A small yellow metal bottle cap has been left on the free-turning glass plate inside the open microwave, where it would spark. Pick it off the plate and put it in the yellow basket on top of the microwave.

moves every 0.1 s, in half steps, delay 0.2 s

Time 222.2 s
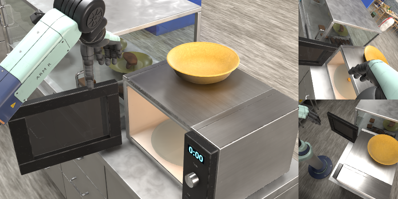C534 R468633467500600500516500599096t515488623i521606624m504606625r487607622l472604602e410629380

hold
Rm500498500
Ri498500500m500481499r500489501l500498501
Ri496500500m500456485r500458494l502476507
Ri495500500m502444462r502436467l506446496
Rm502458456r503448447l507438468
Ri498500500m502481468r502475456l504462454
Rl502488462
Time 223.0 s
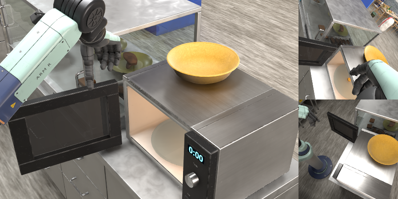C534 R469633467500600500516500599073t515488623i516605624m505548592r489543592l477551598e410629380

Rm500499494l500500484
Rt500501500i500499500m500500495r500501495l501500494
R500510515t500511501i499489501
R498526535499500498500t500514501i500488501
R496548563499500496500t500515501i500485501
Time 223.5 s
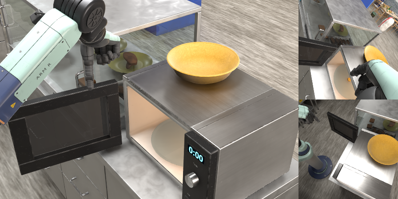C534 R469633467500600500516500599067t515491624i515602625m506543575r490540567l479539560e410629380

R494564586498500491500t500513500i500487500
R496576603499500489500t500513500i500487500
R495582611499500487500t500513500i500488500
R497588613498500485500t500507500i500494500
R497594612499498481500t501519497i501482497m500500497r500500497l500501498
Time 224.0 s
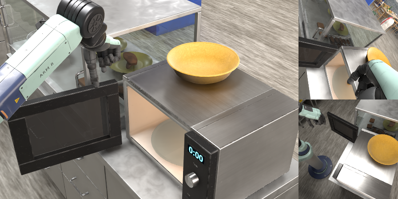C534 R468646484505600499516500599034t515513624i515580625m506543574r490540566l479539559e409627386

R500600608500498479500t500502500i500498500m500500501r500501500l500500501
R506606602500498477500t500504500i500494500m500500501r500501500l500500501
R512612595499498475500t499493501i499507501r500500501
R519616587499498475500
R524622577498498472500t500497500
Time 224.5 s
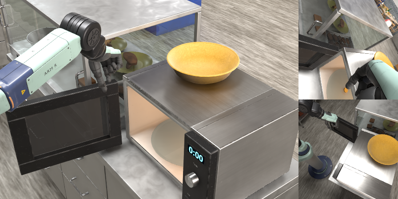C534 R469666506519598497515500599021t515521624i515571625m506543574r490540566l479539560e408625399

R531626567498496470500
R536630556499496468500
R543632546499496468500
R546634534499496468500
R551636525499496466500
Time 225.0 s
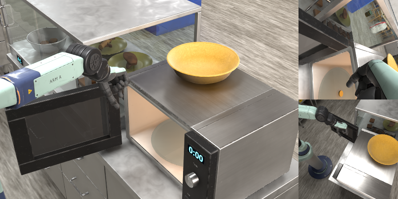C534 R476692520539592496513499599026t515518624i515576625m506543574r490540566l479539560e407625414

R553636517499496466500
R556636514499494466500
R562634516498494464500
R569630520498492462500
R578618526499488460500
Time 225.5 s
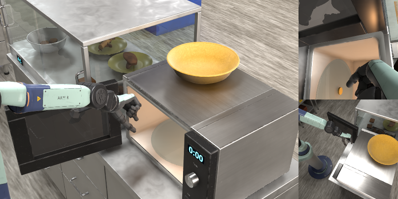C534 R488719524559581496509498600027t515518624i515576625m506543574r490540566l479539560e406628434

R586602533499484458500e517568644
R595584540500480456500e527576637
R599568547499480454500e534584628
R607552554500484463500e550582610
R614538560500490477500e571574585
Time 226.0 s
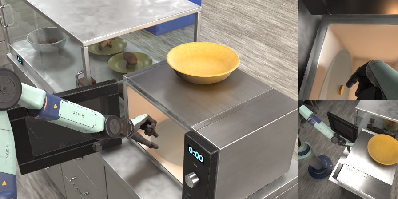C534 R506739531580560503498498600027t515518624i515576625m506543574r490540566l479539560e409642463

R616528560e585564560
R608522558e588554540
R592518549501498498500e580546527
R576512540e568536517
R552508528e547526509
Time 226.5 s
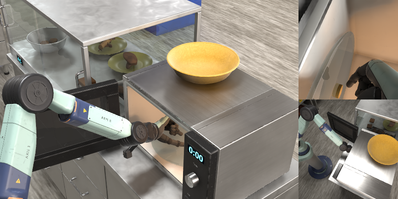C534 R528745543585552506493499600027t515518624i515576625m506543574r490540566l479539560e425655476

R529504515e528514504
hold
hold
R502500501
hold
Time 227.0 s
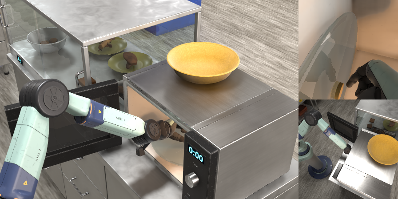C534 R535746547585552507493499600027t515518624i515576625m506543574r490540566l479539560e431658477

R499500502
R494504507
R489508509
R490512507
R495514505t500506500i500496500
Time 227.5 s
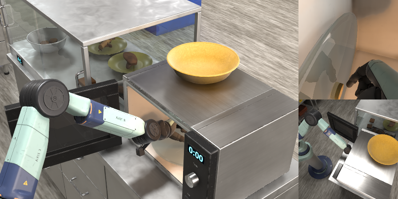C534 R534747548585552507493499600027t515518624i515576625m506543574r490540566l479539560e430659478

R498516501
R500514500i500496500
R500510500t500504500i500496500
Ri500496500
Rt501503500i500496500
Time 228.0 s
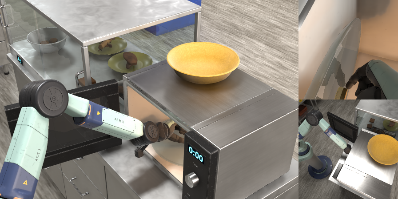C534 R534749548586551507493499600019t514524624i515572625m506543574r490540566l479539560e429660479

Rt501504500i500495500
hold
Rt502505500i501494500
R501498498t502503499i501496499
R499492498t502507498i501492498m500500498r500500498l500500498
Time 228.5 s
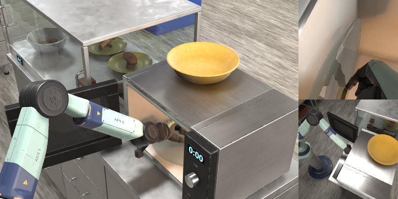C534 R534749548586551507493498600016t513526624i514570626m506543574r490540566l479539560e429661479

R495486495t502511497i502488497m500500497r500500497l501500497
R491480493t501508498i501492498m500500497
Rt501504499i501496499m500500497r500500497l501501497
Rt500504499m500500497r500500497
R498496499m500500497l500500498
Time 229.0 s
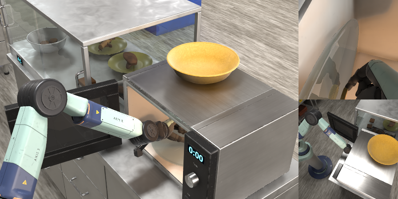C534 R533747547585551507493499600015t514526624i515569625m506543571r490540563l479539556e429658478

Rm500500497r500501498l500501498
hold
hold
R488496492500502506500t501503500r500501500
R467492478502506515500m500501501l500499501
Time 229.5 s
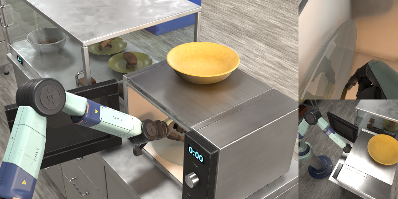C534 R533746547585551507493499600015t514526624i516569625m506543567r490541560l479541554e428658477

R444486463501512525500
R425480449503516534500t500504499i500497499
R409476439503518540500
R401474432502518544500
R396468428502518544500
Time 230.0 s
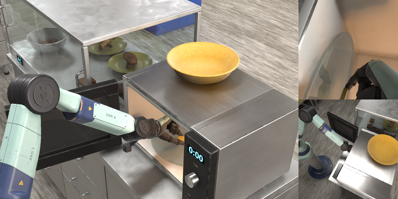C534 R521744539576565502501496600016t515526624i515569625m506544568r490541560l478540555e426647467

R394460428501516542500
R397444431502516536500
R404426437501514532500
R415406447500510523500
R431388457498506514500
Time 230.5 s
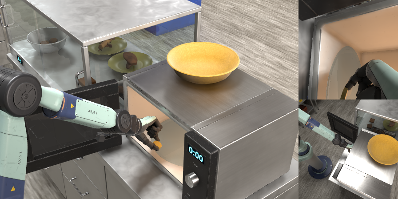C534 R499735525555583496513496599016t514526624i515569625m506544568r490541560l478540555e420632443

R449374473498504508500
R467366484499504504500
R481360494
R489356501
R496356505498502499500
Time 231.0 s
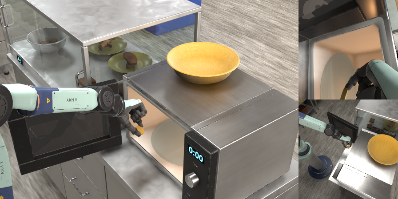C534 R488710519549587494517498598016t514526624i515569625m506544568r490541560l478540555e412626423

R500356506
R511360513498502499500
R522364525499502498500
R540378541
R559394556499502498500
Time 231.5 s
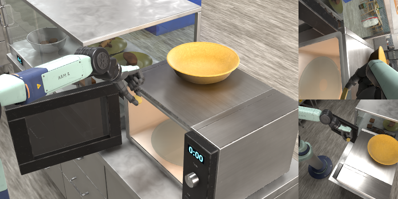C534 R489681521550587492518498598016t514526624i515569625m506544568r490541560l478540555e411625417

R580420569499502498500
R594446579499500496500
R604472586500500494500
R608492589500500494500
R610504590500500492500
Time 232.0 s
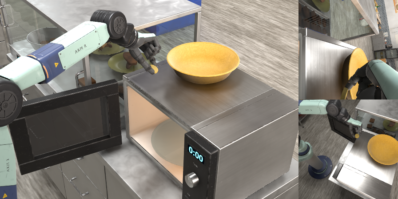C534 R505665535551585491519499598016t514526624i515569625m506544568r490541560l478540555e420629436

R610510588500500492500
R605512584500500492500
R600512579500500492500
R586510568502500494500
R573508558
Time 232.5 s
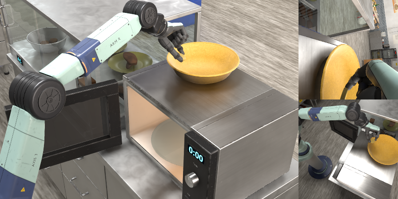C534 R527666553555583490519499598016t514526624i515569625m506544568r490541560l478540555e438645459

R551506540
hold
hold
hold
hold
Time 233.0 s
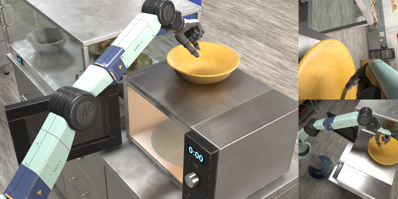C534 R537667561556582491519498598016t514526624i515569625m506544568r490541560l478540555e451662469

hold
R508522509
R515548515
R518570518
R515578513
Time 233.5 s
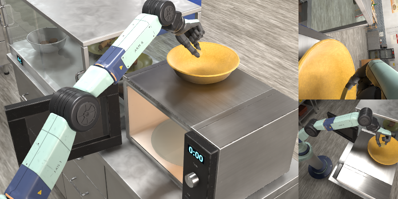C534 R539672562556582491519498598016t514526624i515569625m506544568r490541560l478540555e452662470

R510572509
R507564506
R503550503
R499540502
R500524500
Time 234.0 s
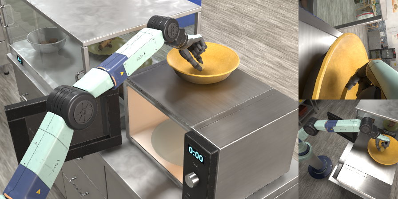C534 R541685564556582491519498598016t514526624i515569625m506544568r490541560l478540555e449660469

hold
hold
hold
R500500500
hold
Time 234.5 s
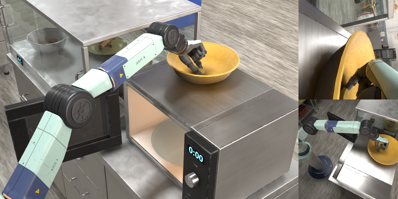C534 R541687564557582491519498598016t514526624i515569625m506544568r490541560l478540555e449659469

Rt499502500i500498500
Rt501500500i500499500
Rt500498500i500502500
Rt500496500i500504500
hold
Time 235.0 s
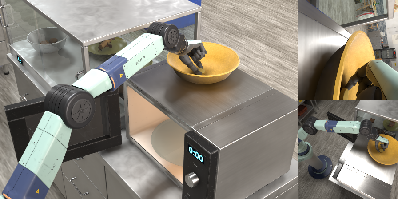C534 R541687564557582491519498598017t514525624i515570625m506544568r490541560l478540555e449659469

Rt500496500i500502500m500500501r500500501l500500501
Rt501497500i500501500m500499503r500499503l500500502
Rm500499505r500499504l501499503
R500490500t501488500i500511500r500499503l501499503
R500474500t501485500i500512500m500500503r500500502
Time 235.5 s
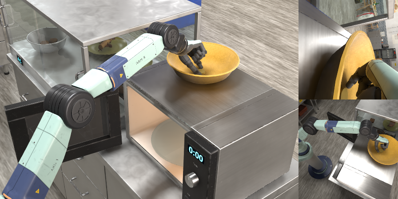C534 R541687564557582491519498598023t514520624i515573625m506543571r490541563l478540557e449659469

R500450500t501489500r500500502l500500502
R498428499t500496500i500504500
R491412493m500500501
R479398486
R462396472
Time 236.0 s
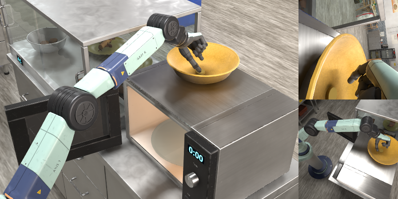C534 R540677564557582491519498598042t515508624i515585625m506543574r490540566l479539559e452663470

R447406460
R437424453
R437442453
R450462463
R469478477
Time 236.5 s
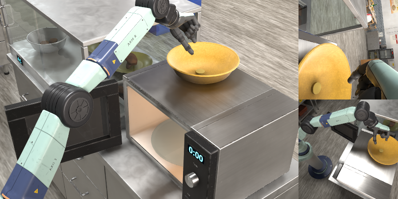C534 R530659557557582491519498598042t515508624i515585625m506543574r490540566l479539559e444652464

hold
hold
hold
hold
hold
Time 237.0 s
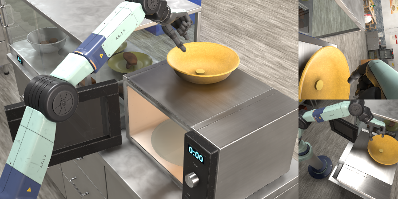C534 R526656554557582491519498598042t515508624i515585625m506543574r490540566l479539559e440647460

hold
hold
hold
hold
hold
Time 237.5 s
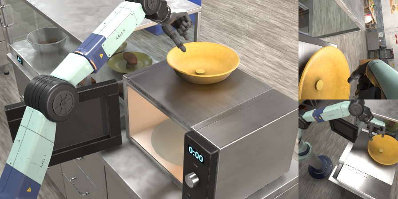C534 R526656554557582491519498598042t515508624i515585625m506543574r490540566l479539559e440647461

hold
hold
hold
hold
hold
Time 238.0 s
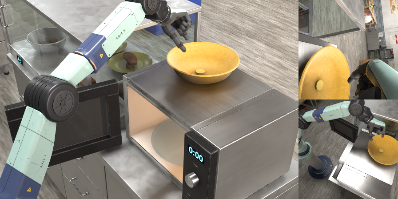C534 R526656554557582491519498598042t515508624i515585625m506543574r490540566l479539559e440647461

hold
hold
hold
hold
hold
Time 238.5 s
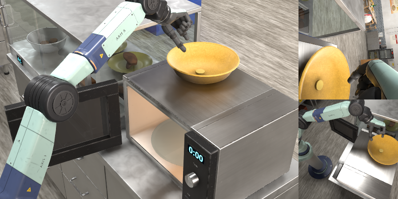C534 R526656554557582491519498598042t515508624i515585625m506543574r490540566l479539559e440647461

done
